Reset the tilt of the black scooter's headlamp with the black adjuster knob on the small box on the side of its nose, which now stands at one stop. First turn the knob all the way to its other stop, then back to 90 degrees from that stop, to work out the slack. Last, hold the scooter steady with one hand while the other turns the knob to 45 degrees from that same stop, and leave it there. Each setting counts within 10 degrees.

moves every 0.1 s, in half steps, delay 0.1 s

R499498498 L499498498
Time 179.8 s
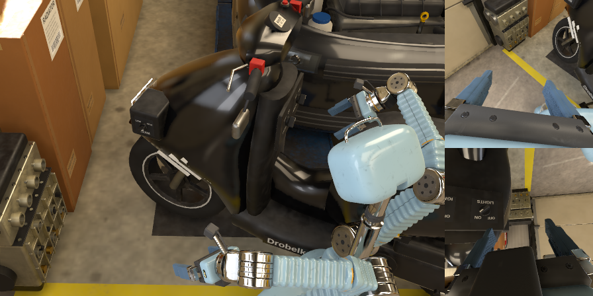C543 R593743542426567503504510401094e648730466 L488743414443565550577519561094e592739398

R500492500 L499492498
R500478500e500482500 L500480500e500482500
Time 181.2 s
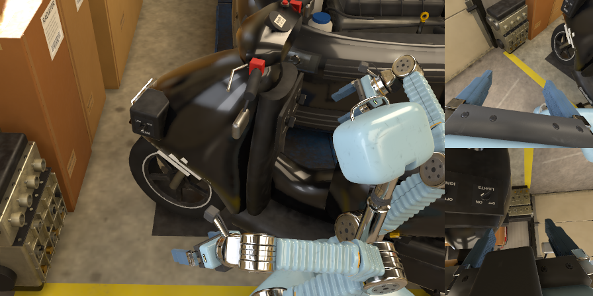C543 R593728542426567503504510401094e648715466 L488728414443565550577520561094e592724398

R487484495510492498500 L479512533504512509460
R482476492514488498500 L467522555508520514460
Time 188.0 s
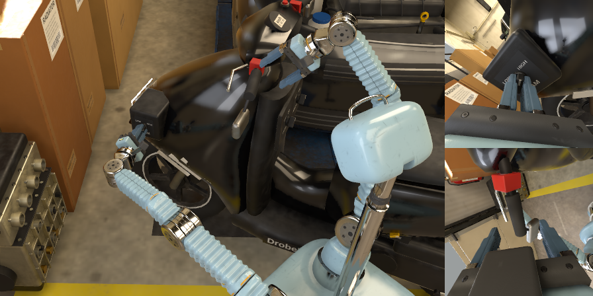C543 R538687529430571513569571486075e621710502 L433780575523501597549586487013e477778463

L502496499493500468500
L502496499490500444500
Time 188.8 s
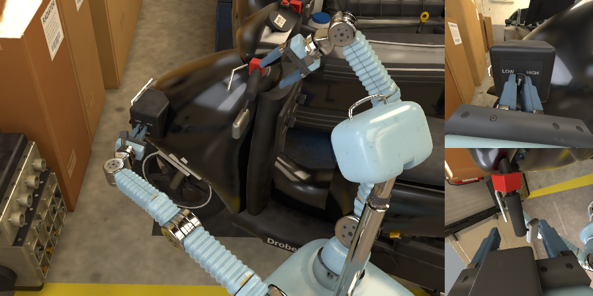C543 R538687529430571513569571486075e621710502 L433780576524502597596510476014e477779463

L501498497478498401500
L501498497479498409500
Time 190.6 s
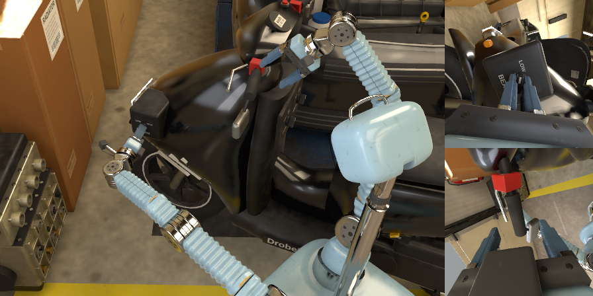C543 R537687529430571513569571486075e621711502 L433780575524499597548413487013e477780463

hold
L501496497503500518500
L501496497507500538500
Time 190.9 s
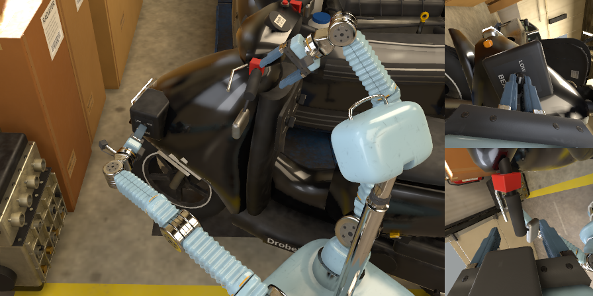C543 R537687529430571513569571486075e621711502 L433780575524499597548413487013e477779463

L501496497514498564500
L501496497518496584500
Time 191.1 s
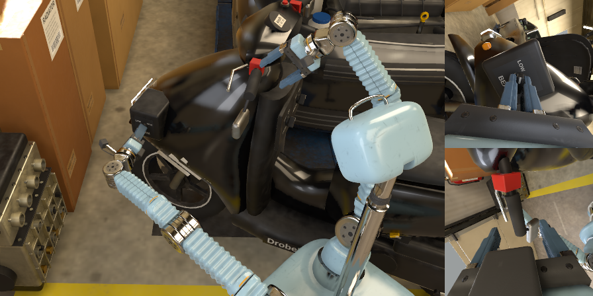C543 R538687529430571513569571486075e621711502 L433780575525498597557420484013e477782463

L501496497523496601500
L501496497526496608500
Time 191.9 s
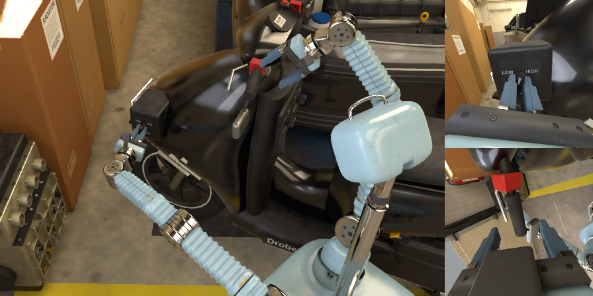C543 R537687529430571513569571486075e621710502 L433780575524498597591535479014e476778462

L503496497503500518500
hold
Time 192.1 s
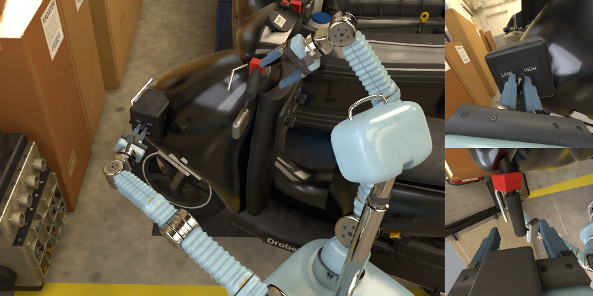C543 R537687529430571513569571486075e621710502 L433780575524498597586547480014e476778462

hold
R484512502500500500491
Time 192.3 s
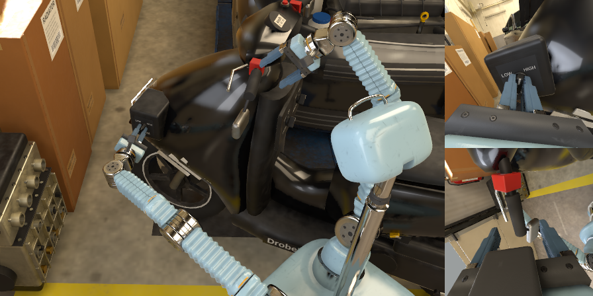C543 R537687529430571513569571486075e621710502 L433780575524499597584550480014e476778462

R465528504
R451542507
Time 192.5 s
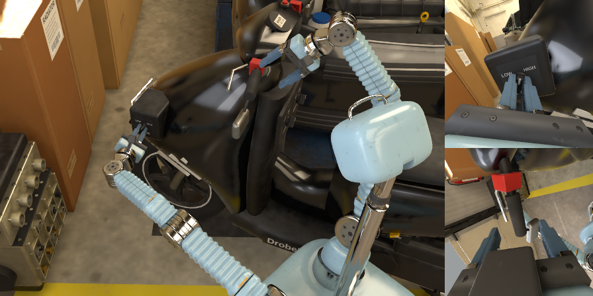C543 R536688529430570513569571486067e621710502 L433780575524499597584550480014e477779462

R449544508
R456542508
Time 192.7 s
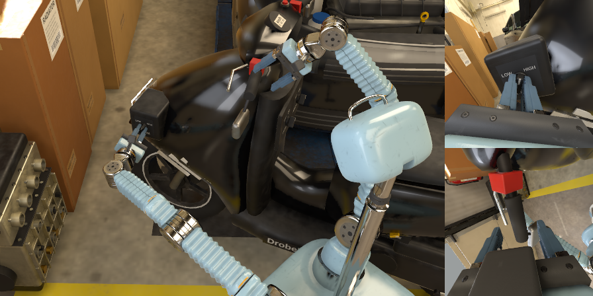C543 R531692530431571513569571486066e621711502 L433780575524499597584550480014e477778462

R463534505
R476522504
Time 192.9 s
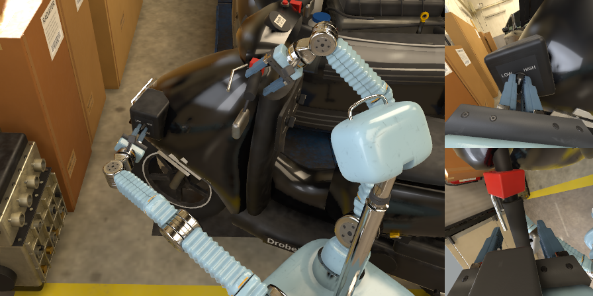C543 R526697531431571513570571486066e621711502 L433780575524499597584550480014e477778462

R484514502
R494506500
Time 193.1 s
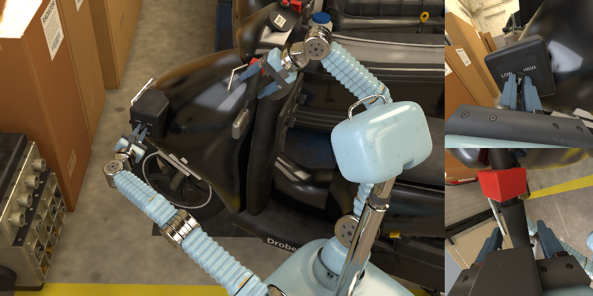C543 R523700531431571513569571486066e621711503 L433780575524499597584550480014e477778462

R499500498
hold
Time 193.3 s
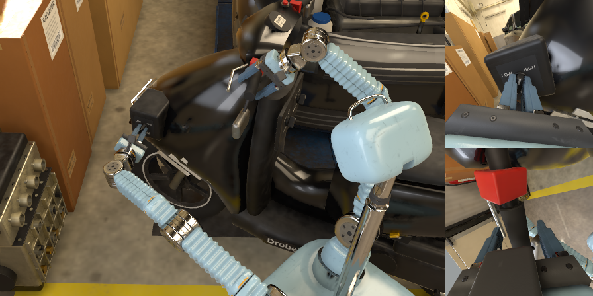C543 R522701531431571513569571486066e621711503 L433780575524499597584550480014e477778462

R503496497500500500460
R502498499500500500460
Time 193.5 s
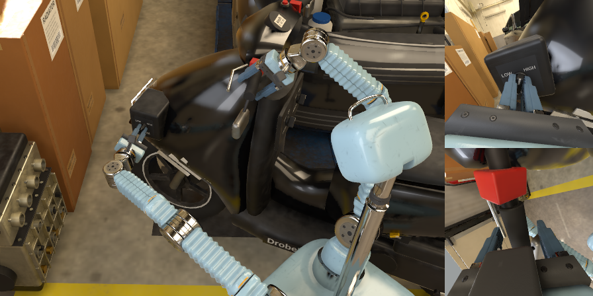C543 R522701531430571513569571486066e621711503 L433780575524499597584550480014e477778462

R501498497500500500460
R502498499500500500460
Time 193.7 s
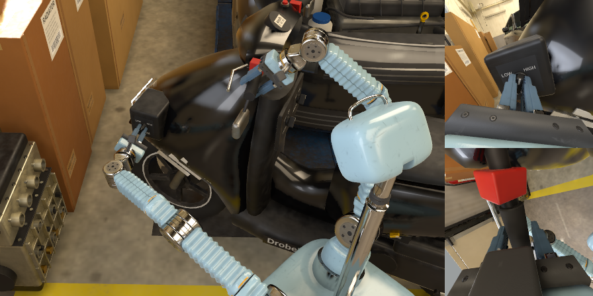C543 R522701531430571513569571486038e621711503 L433780575524499597584550480014e477778462

R503496497500500500464
hold
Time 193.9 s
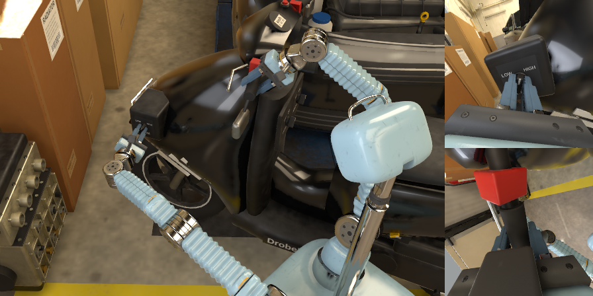C543 R522701532430571513569571486036e621711503 L433780575524499597584550480014e477778462

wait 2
L503496497496500474500
L503496497489500448500
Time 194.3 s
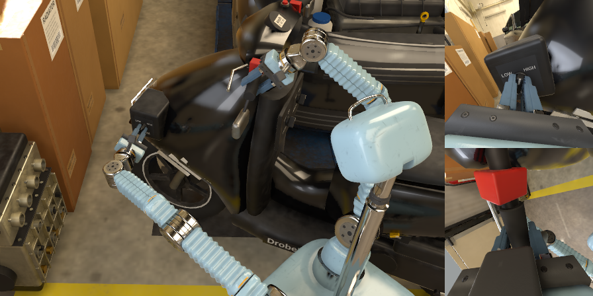C543 R522701532430571513569571486036e621711503 L433780575524499597585549480014e477778462

L503496497483500429500
L503496497483500423500
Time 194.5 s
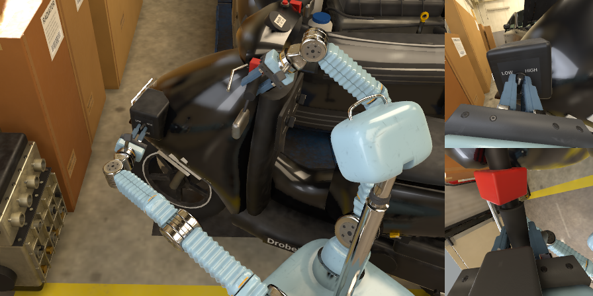C543 R522701532430571513569571486036e621711503 L433780575524499597593530477014e477778462

L503496497485500428500
L503496497488500440500
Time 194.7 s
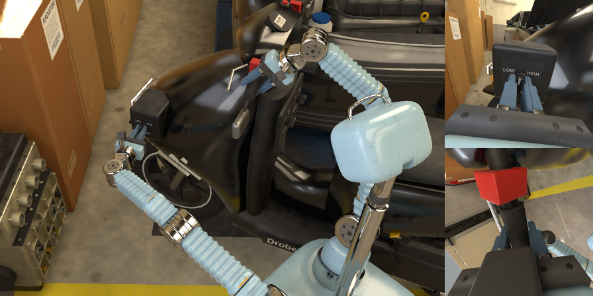C543 R522701532430571513569571486036e621711503 L433780575524500597597503476014e477778462

L503496497492500456500
L503496497496500469500
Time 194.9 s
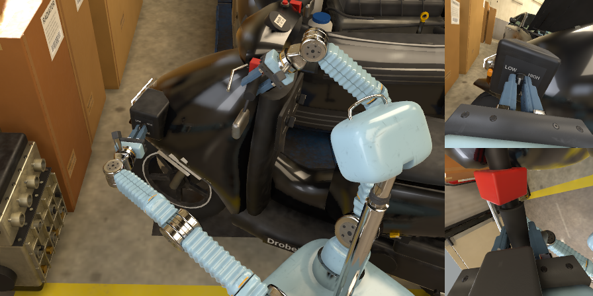C543 R522701532430571513569571486036e621711503 L433780575524500597596484476014e477778462

hold
hold
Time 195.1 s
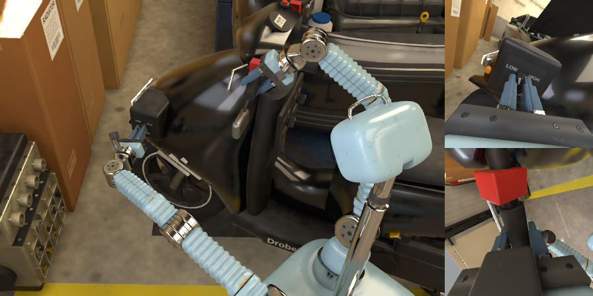C543 R522701532430571513569571486036e621711503 L433780575524499597594476476014e477778462

hold
L503496497500500500500
hold
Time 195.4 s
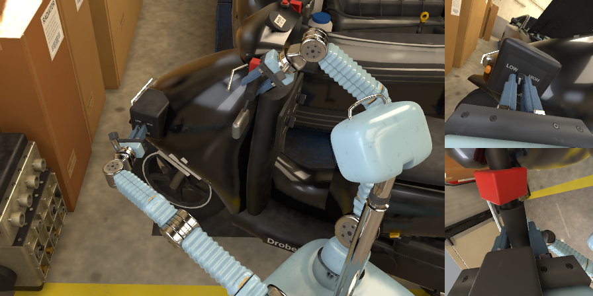C543 R522701532430571513569571486036e621711503 L433779575524499597594475476014e477778462

hold
hold
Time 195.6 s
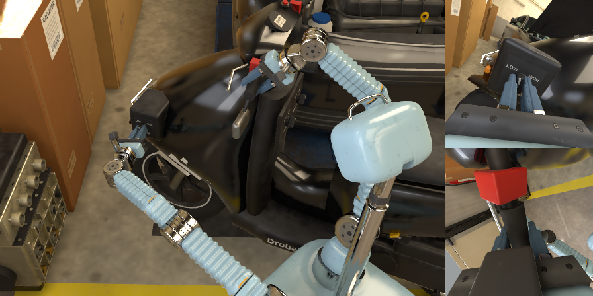C543 R522701532430571513569571486036e621711503 L433779575524499597594475476014e477779462

L503496497500500500500
hold
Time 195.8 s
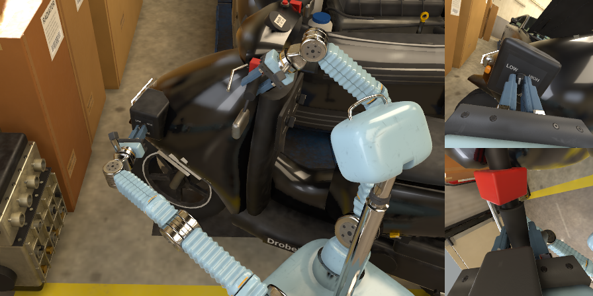C543 R522701532430571513569571486036e621711503 L433779575524499597594475476014e477779462

hold
hold
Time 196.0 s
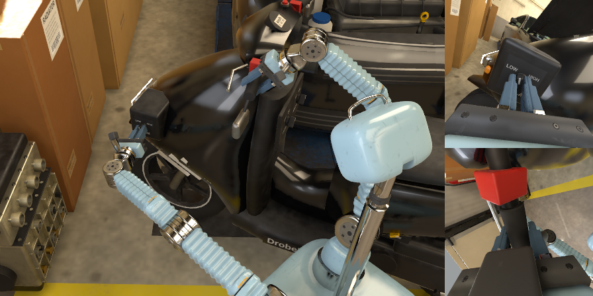C543 R522701532430571513569571486036e621711503 L433779575525499597594475476014e477780462

L503496497500500500528
hold
hold
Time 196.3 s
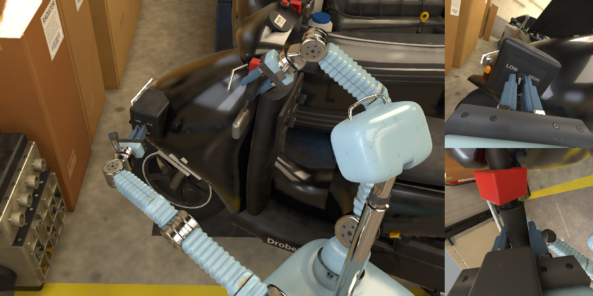C543 R522701532430571513569571486036e621711503 L433779575525499597594476476019e477780463

hold
R503496497500500500540
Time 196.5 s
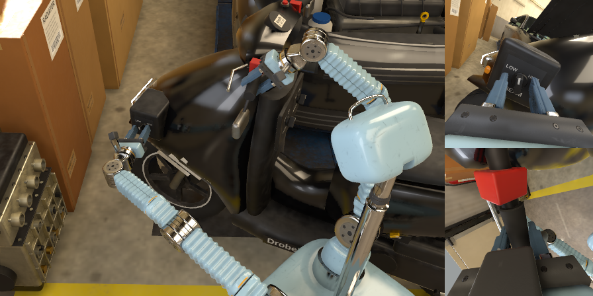C543 R522701532430571513569571486036e621711503 L433779575525499597594476476042e477780463

hold
hold
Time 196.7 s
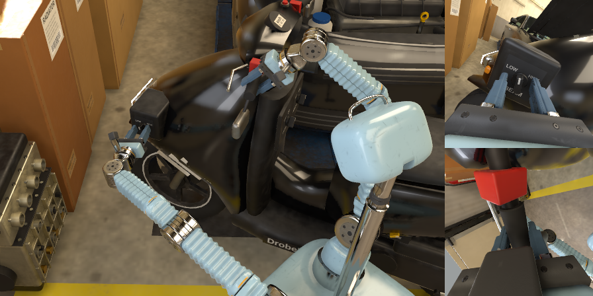C543 R522701531431571513569571486036e621711503 L433779575525499597594475476042e477780463

hold
hold
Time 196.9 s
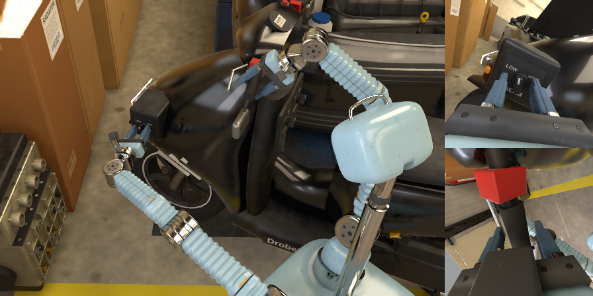C543 R522701531431571513569571486065e621711503 L433779575525499597594475476042e477780463

hold
R506494498 L501496491
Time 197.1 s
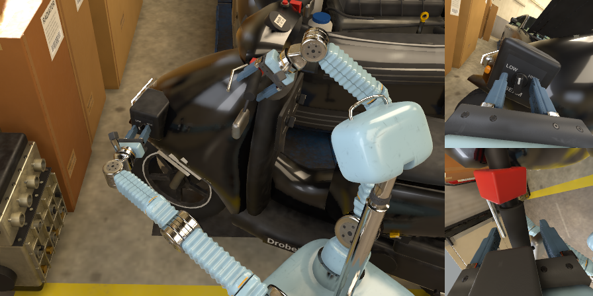C543 R522701531431571513569571486076e621711503 L433779575525499597594475476042e477780463

R522480495 L495498472499498498500
R540462492 L489496448
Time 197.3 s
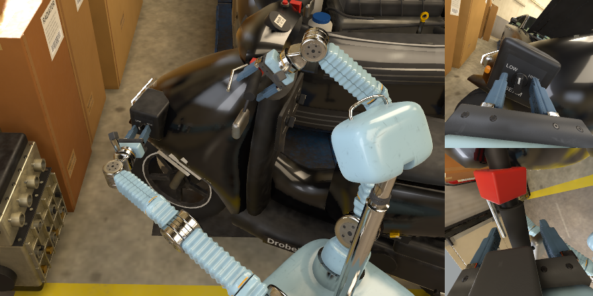C543 R523701531431571513569571486076e621711503 L433780575525499597594475476042e476779462

R562448487 L484496424
R577442483 L480498406
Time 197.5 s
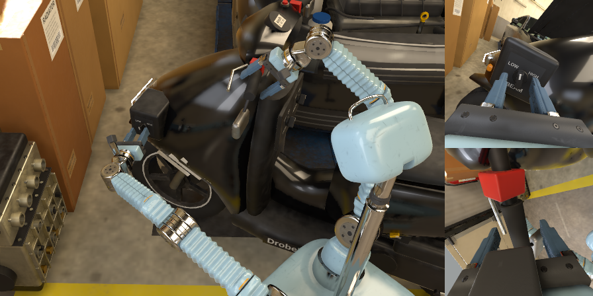C543 R526698531430571513569571486076e622711502 L432780570523499597594475477042e475771457

R586448482 L479498403
R584462482 L479496409
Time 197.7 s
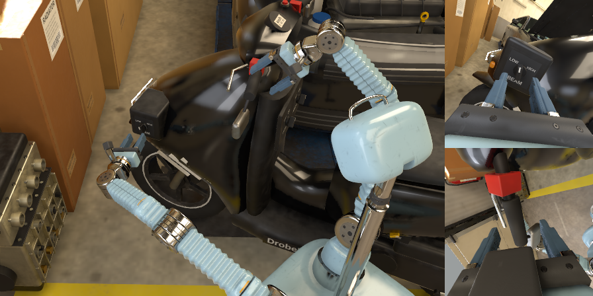C543 R533692529430571513569571486076e623710500 L430780562523499597594474477042e472763450

R568478487 L484498431
R550488490 L488498451
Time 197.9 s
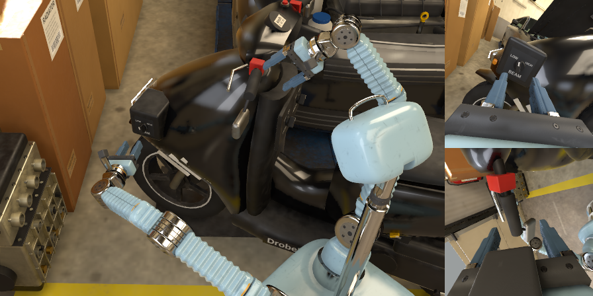C543 R542688528430570513569571486076e626710498 L428780553523499597594475477042e471758443

R528496495 L494498474
L498498490
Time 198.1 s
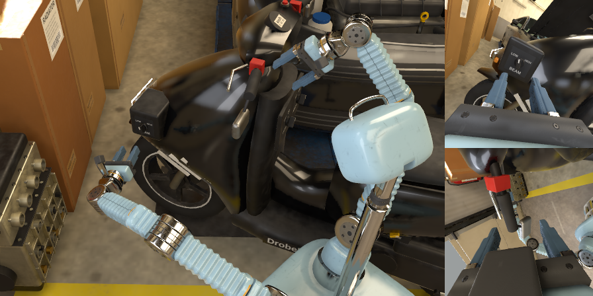C543 R547687527430570513569571486076e629710495 L426780547523499597594474477042e470756439

hold
hold
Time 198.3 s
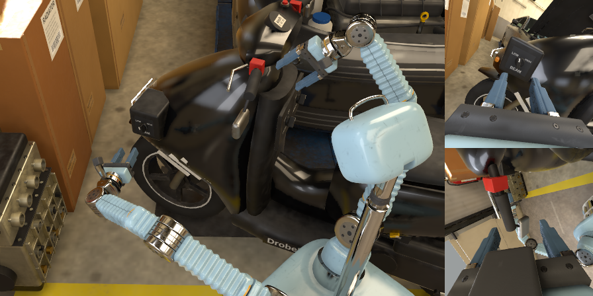C543 R549687526430571513569571486076e630710494 L426780546523499597594474477042e470756439

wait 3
L504494498
hold
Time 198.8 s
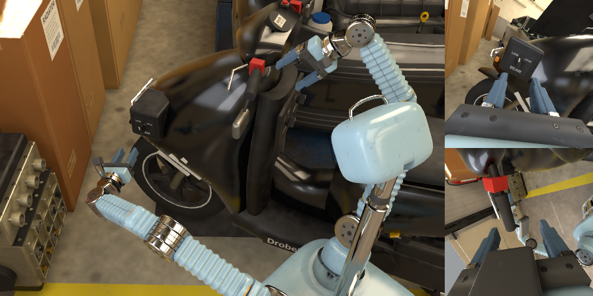C543 R548687526431571513569571486076e629710495 L426780546524499597594474477042e470756439

hold
hold
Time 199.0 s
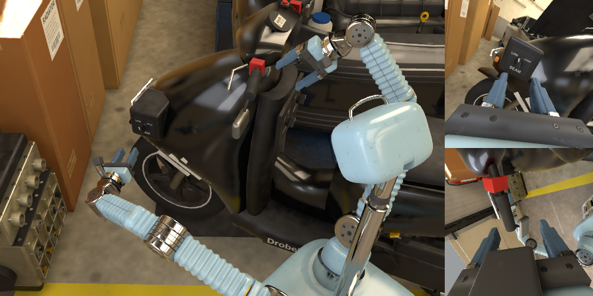C543 R548687526431571513569571486076e629710495 L426780546524499597594474477042e470755439

hold
hold
